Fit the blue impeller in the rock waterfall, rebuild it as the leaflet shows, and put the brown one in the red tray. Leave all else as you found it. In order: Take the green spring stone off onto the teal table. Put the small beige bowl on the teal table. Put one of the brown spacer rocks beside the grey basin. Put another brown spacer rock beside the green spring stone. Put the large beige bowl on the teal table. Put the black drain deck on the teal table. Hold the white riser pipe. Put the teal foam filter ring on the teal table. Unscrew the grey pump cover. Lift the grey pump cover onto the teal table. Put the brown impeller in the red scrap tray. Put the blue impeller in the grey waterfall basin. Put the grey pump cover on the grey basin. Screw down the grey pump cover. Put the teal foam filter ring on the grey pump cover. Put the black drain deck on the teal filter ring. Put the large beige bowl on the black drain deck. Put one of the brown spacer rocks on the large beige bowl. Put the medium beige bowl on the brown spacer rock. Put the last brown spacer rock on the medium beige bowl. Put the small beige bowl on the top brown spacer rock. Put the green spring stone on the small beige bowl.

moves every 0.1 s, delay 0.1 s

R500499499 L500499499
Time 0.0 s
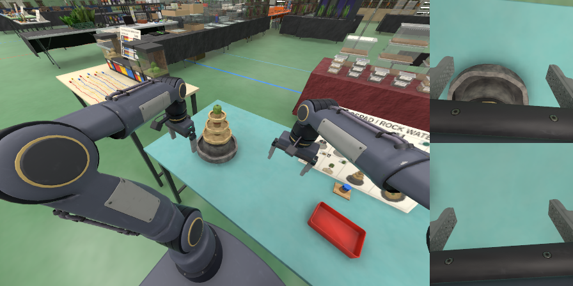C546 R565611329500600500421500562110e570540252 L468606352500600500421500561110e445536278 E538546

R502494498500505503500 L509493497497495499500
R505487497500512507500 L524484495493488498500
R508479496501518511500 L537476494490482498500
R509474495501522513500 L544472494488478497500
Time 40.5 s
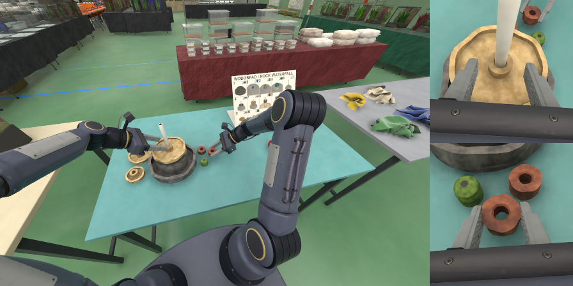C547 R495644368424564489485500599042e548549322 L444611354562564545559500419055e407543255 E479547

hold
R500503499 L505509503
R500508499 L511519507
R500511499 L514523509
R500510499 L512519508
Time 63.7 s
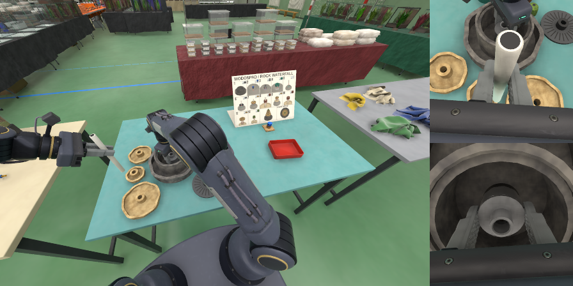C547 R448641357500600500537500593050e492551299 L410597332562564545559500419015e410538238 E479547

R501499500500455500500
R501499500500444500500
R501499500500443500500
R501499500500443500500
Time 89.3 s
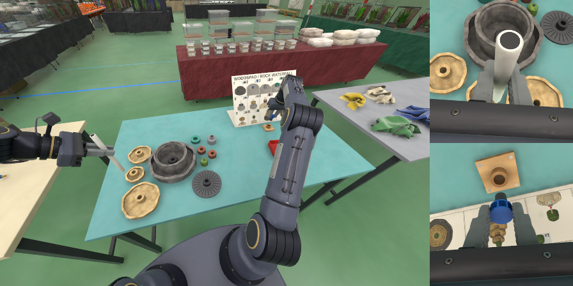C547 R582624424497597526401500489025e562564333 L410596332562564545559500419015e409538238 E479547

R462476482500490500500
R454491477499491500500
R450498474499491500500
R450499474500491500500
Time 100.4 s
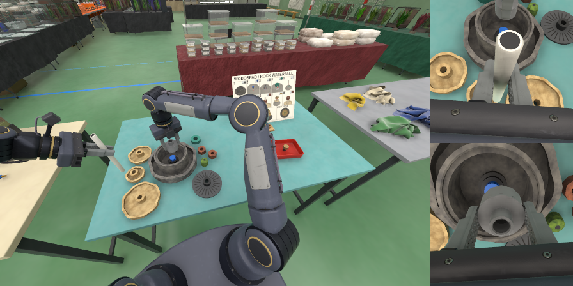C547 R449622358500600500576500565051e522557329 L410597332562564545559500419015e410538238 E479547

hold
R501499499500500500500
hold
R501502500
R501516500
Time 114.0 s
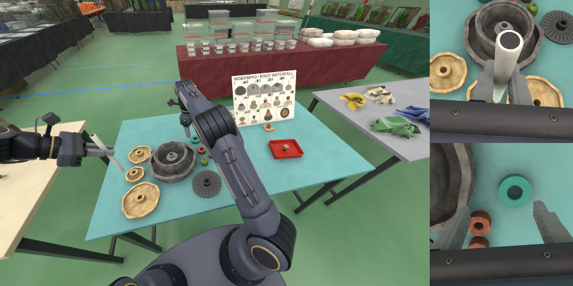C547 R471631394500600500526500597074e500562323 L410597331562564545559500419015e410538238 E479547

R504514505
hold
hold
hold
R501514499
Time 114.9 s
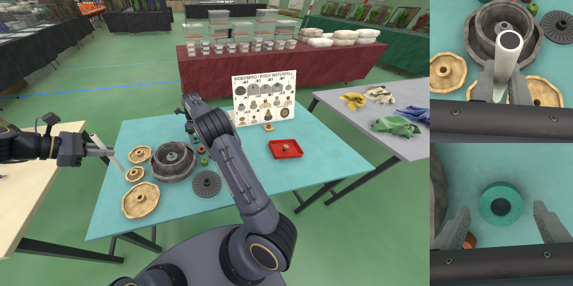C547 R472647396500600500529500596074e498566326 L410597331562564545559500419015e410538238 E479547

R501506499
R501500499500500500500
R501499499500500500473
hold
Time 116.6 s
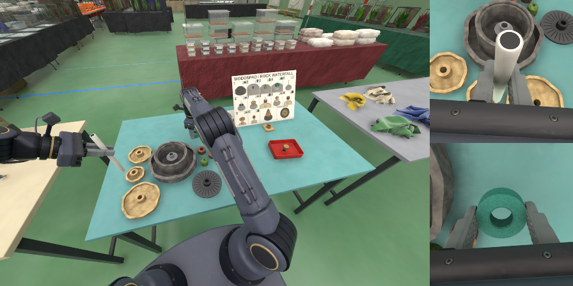C547 R472633396500600500525500597054e501561323 L410597331562564545559500419015e410538238 E479547

R481472467500491500500
R475489456499492500500
R473498452499493499500
R472499451500493500500
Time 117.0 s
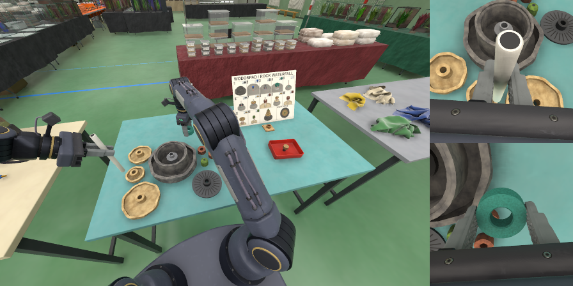C547 R463623381500600500512500599054e500552311 L410597332562564545559500419015e410538238 E479547

R471500450500492500500
R473501453500492500500
R479507462500493500500
R486511474500495500500
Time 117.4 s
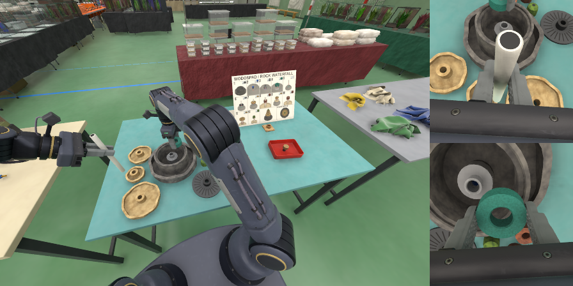C547 R452624363500600500502500600054e498548302 L410597332562564545559500419015e410538238 E479547

R494508486499497500500
hold
hold
R501499500
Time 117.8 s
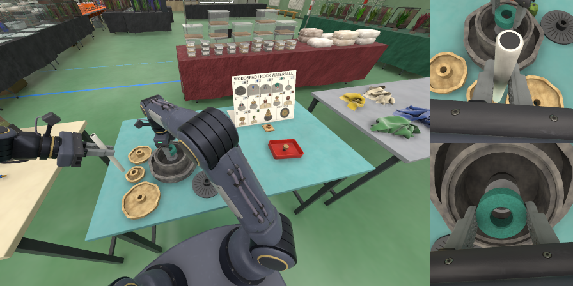C547 R448627356500600500497500600054e497547299 L410597332562564545559500419015e410538238 E479547

R501501500
R501507500
R500513500501500501500e494504499
R500514500
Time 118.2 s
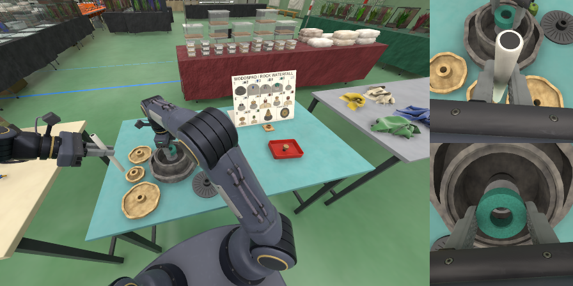C547 R448628357500600500497500600054e497548299 L410597332562564545559500419015e410538238 E479547

R501511499
R501512500
R501514500500500500520
R501510499
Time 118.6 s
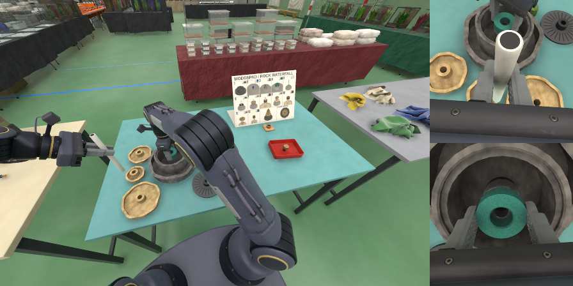C547 R448634357500600500497500600054e495549299 L410596332562564545559500419015e410538238 E479547

hold
hold
hold
hold
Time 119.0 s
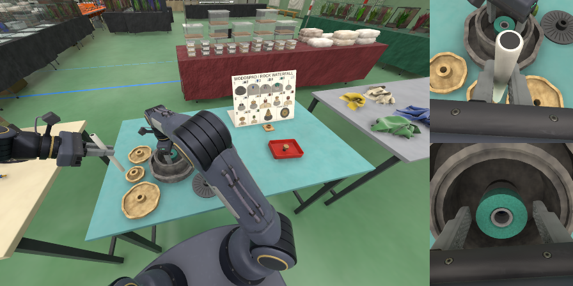C547 R448636357500600500497500600074e494550299 L410596332562564545559500419015e410538238 E479547

R501497500
R502484500
R503470499 L503499500
R509464495499498503497 L511499505
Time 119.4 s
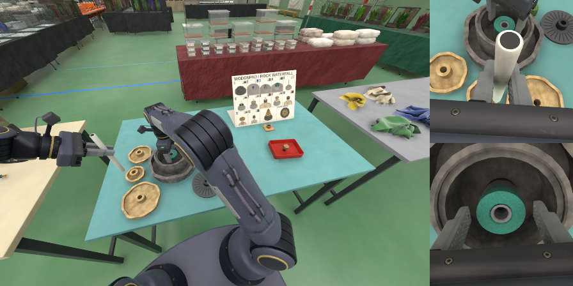C547 R448632357500600500497500600074e495549299 L410596332562564545559500419015e410538238 E479547

R517470491497495507492 L519499511
R529482486495491513500 L528500517
R538493481494488517487 L532500520
R543497478493487518500 L535500521
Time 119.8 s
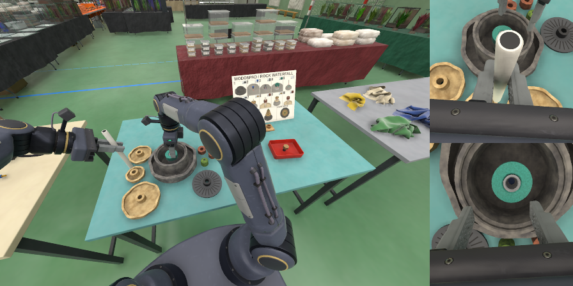C547 R457622353487599495488503599061e507541297 L419597337562564545559500419015e410538240 E479547

R542498478493486518494 L534500520
R543500477493486519500 L534500521
R542502478493486520500 L533500521
R541508478492485520500 L534500521
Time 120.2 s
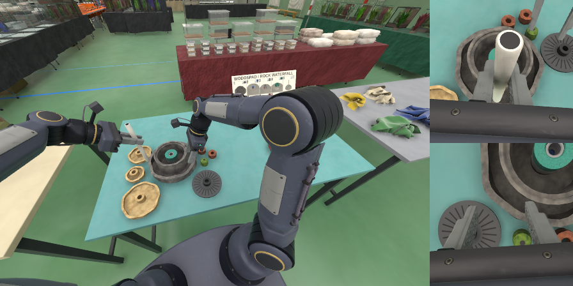C547 R476622342460589478464506593055e539535296 L434597348562564545559500419015e411539247 E479547

R538515479492485520500 L533500520
R533524481493486519500 L531500520
R529529483494487518497 L529500518
R522527487495488515500 L524500514
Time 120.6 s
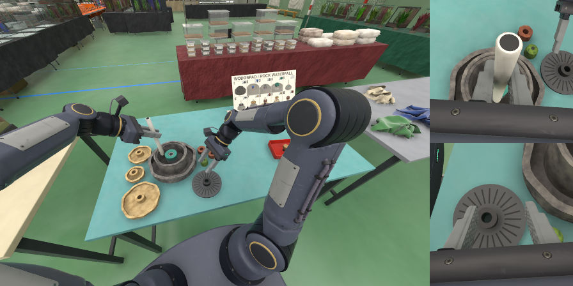C547 R489630335445574462447503584055e545536300 L446597355562564545559500419015e412539252 E479547

R516520490496491511500 L517499509
R508511494498495506500 L508499504
R503504497
hold
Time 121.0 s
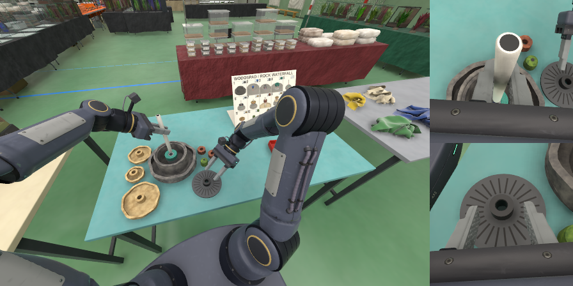C547 R495637332439564453438499578052e545541310 L452597359562564545559500419015e414540256 E479547

hold
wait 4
L499499499
hold
hold
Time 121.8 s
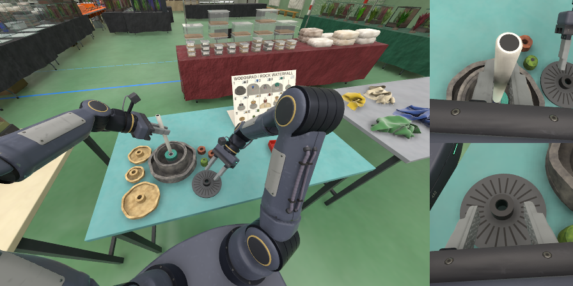C547 R495637332440564453438499578052e544541310 L452597359562564545559500419015e414540256 E479547

hold
R497506496 L500509499
R493512493 L500518499
R491515492 L499518499
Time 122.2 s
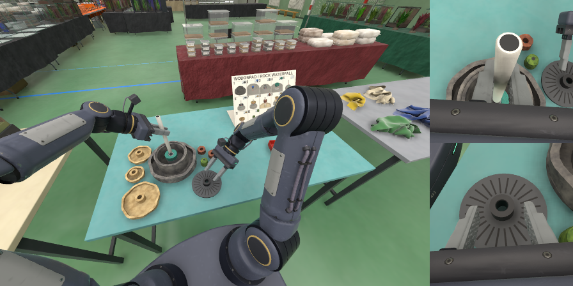C547 R493640331440564452438499578052e543541311 L451601359562564545559500419015e413541257 E479547

R491515492 L500513499
R492514492 L500512499
R493512493 L500513498
R496507496 L500509498
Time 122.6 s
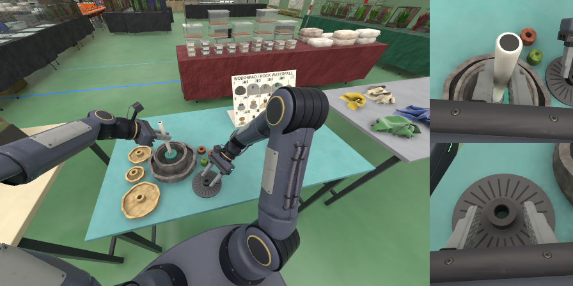C547 R490646328440564452438499578052e541543315 L451607359562564545559500419015e412542259 E479547

hold
L501500499
R500499499500500499474 L501500499500500500525
hold
R500500499500500500500
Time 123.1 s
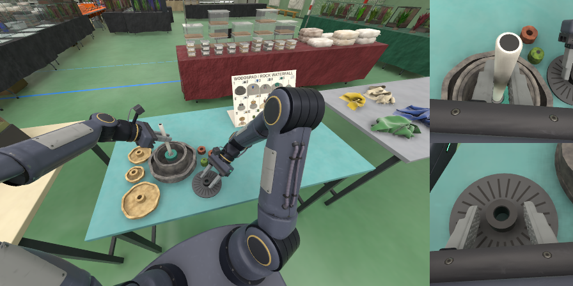C547 R489646328440564452438500578052e540543315 L451608359562564546559500419015e412542259 E479547

hold
hold
hold
hold
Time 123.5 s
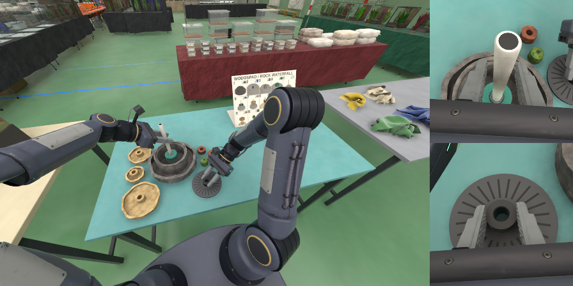C547 R489646328440564452438500578034e540543315 L451608359562564546559500419040e412542259 E479547

hold
R500497499 L499497498
R500486499 L494489494
R500471499 L487479489
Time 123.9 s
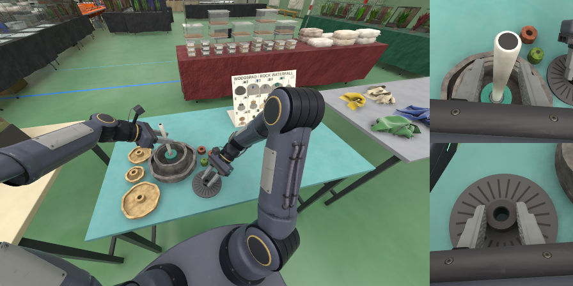C547 R489646327440564452438500578034e540543315 L451608359562564545559500419040e412542259 E479547

R499456500 L479472484
R498448501500501500500 L474472481
R495446502500504500500 L470481478
R492445504500507501500 L468492474
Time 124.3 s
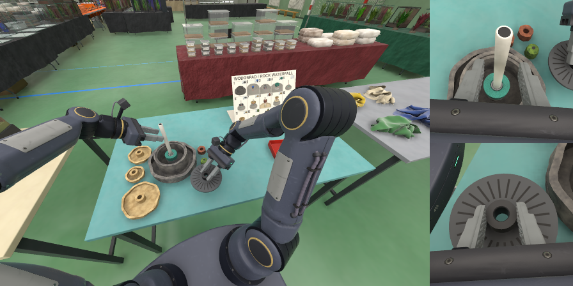C547 R489627328440565453439500579034e549537300 L442597352562564546559500420040e412539248 E479547

R490446505500508501500 L470505471500502500500
R490445506499509500500 L474514469500503500504
R490444506499509500500 L480523469499504500500
R489445506500509501500 L486528469499506500506
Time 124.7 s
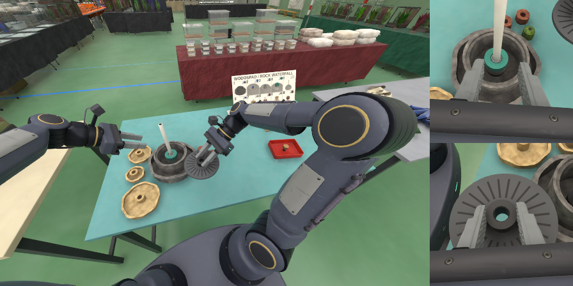C547 R485608330435565460447500585034e555535291 L431599342563564545558500418040e411538242 E479547

R488448506500509501500 L490530471500507500500
R485449509500510501500 L490532471500506500503
R476457516500511500500 L491533470500506501500
R466469522500511500500 L491533470500506501500
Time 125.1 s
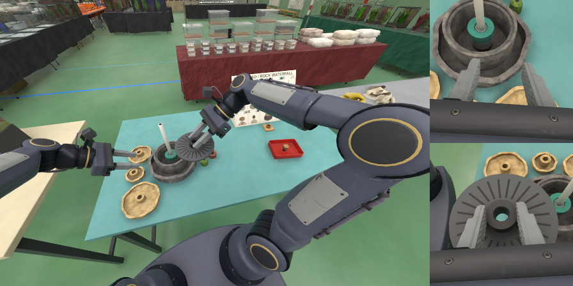C547 R479583335429564470461500592034e560535286 L425613328567564538550500413049e409539240 E479547

R458485528500510501500 L490533470500506500500
R456499530500510501500e466498520 L490532471499506500504
R456507531500510501500 L492531472499506500500
R457508530501509501500 L492530473500506500500
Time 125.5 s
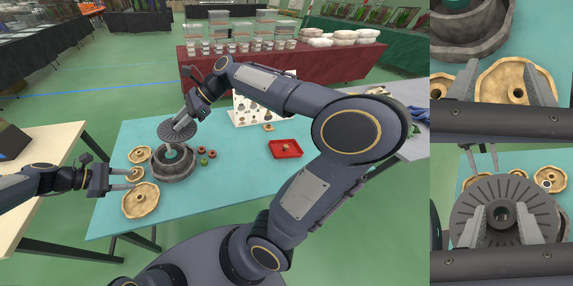C547 R461578347426564481475501597034e546534294 L421627316570564532542500409053e405541242 E479547

R465508525501507500500 L493523479500505500500
R473506519501506500500 L496516484
R487503510 L499508491
L500502496500501501500
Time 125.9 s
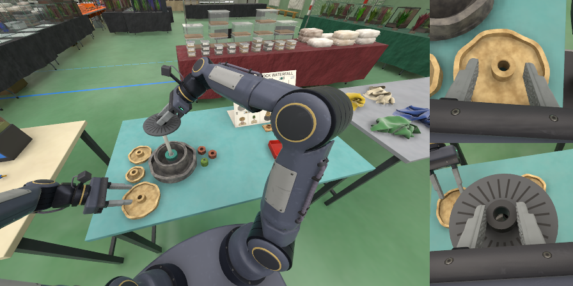C547 R448581355425565488484500599034e538536299 L419636308572564528537500407053e403543243 E479547

hold
L501499500
hold
hold
hold
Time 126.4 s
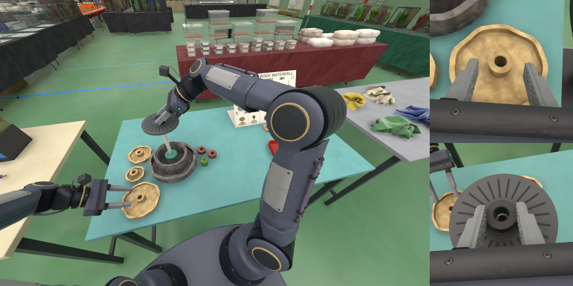C547 R447581356424565489485500599034e537536299 L419637308571564528536500407053e402543243 E479547

L501499500
hold
R502499500
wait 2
R499501499 L503502500
R498502498 L504504501
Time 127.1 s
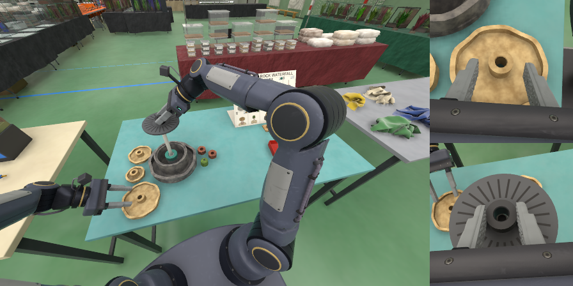C547 R447581357424565489485500599034e537536300 L419637308571564528536500407053e402543243 E479547

R498505498 L505506501
R500509499 L505506501
R501514500 L505505501
R501520499 L504505501
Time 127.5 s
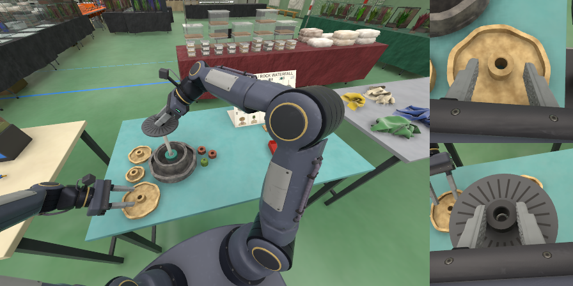C547 R446585356424565489485500599034e537536300 L421639308572564528536500407053e401544245 E479547

R501529499 L504505501
R501538499 L505505501
R501542499 L505505501
R501544499 L505505500
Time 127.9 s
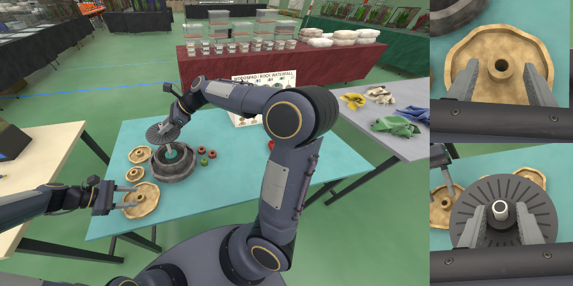C547 R446598357424564489485500599034e535537303 L422642309571564528536500407053e401545246 E479547

R501544499 L505505500
R501543499 L505505501
R501540499 L504505501
R501537500 L504505501
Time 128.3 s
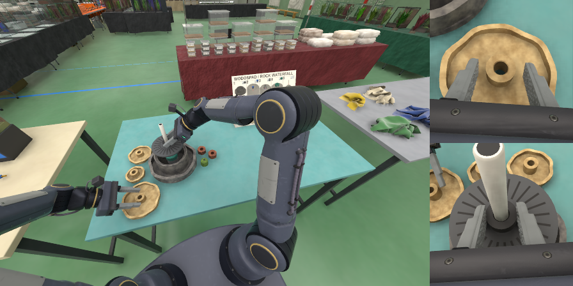C547 R446615356424564489485500599034e533540308 L424644310572564528536500407053e400545248 E479547

R501527500 L504504501
R502516499 L503503500
R501506499 L502501499
hold
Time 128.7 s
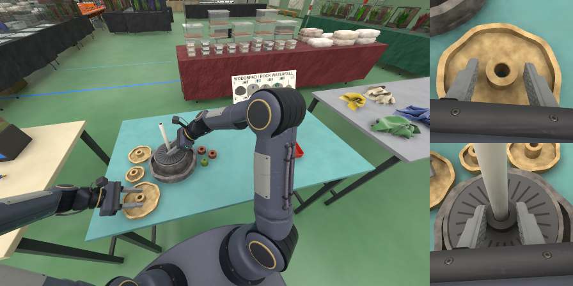C547 R447627356424564489485500599034e531543313 L425646310571564528536500407053e399546249 E479547

hold
R501500499500500500518 L501500500500500500474
hold
hold
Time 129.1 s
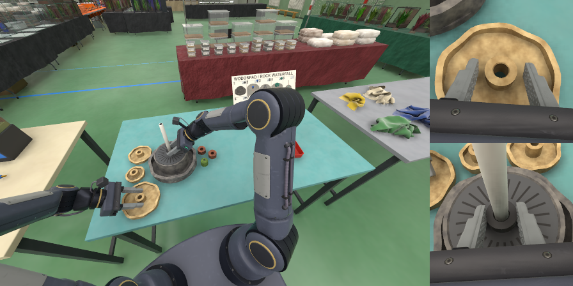C547 R446627357424564489485500599034e531543314 L425646310572564528536500407053e399546249 E479547

hold
hold
hold
R501498500 L500496499
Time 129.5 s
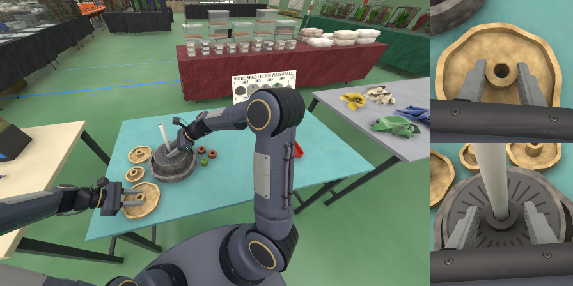C547 R447627356424564489485500599052e531543314 L425646310572564528536500407036e399546249 E479547

R506491500 L500485499
R512483501 L501470500
R519478501 L502455501
R524478503 L502447502500499500500
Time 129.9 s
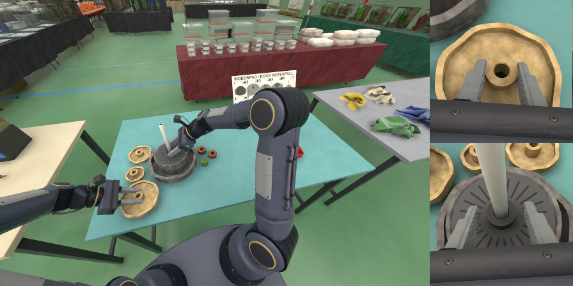C547 R450623357424564489485500599052e534541311 L425638310571564528536500407036e404542243 E479547

R531484504 L504443505500497500500
R533492504 L506446508500496500500
R535499505 L506445511500496499500
R534503506e509499498 L506445511501496499500
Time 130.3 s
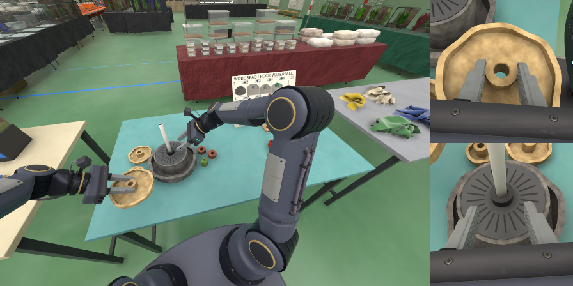C547 R462618359424564489485500599052e541539307 L427615313570565530540500408036e412537232 E479547

R534509507 L507444511501496500500
R532513507500500500503 L507445511500496500500
R531516507 L508446514500495499500
R530517507500500500505 L510448517501495499500
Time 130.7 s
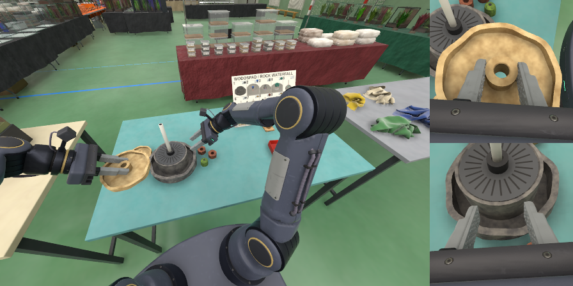C547 R476622362424564489485500599052e544540309 L429592318568565535546500411036e416536226 E479547

R529518507 L515459526501495500500
R529519508500500500505 L519471537500495500500
R529519509 L523487546500495500500
R528519508 L525499549501495499500
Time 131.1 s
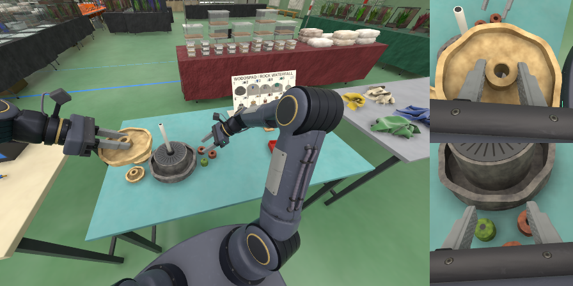C547 R487629365424564489485500599058e546542312 L434578329565565539551500414036e415536230 E479547

R527518507 L526506549501495499500
R525516506 L524508547501495500500
R520512504500500500503 L520507539501496500500
R513508502 L514505528501497500500
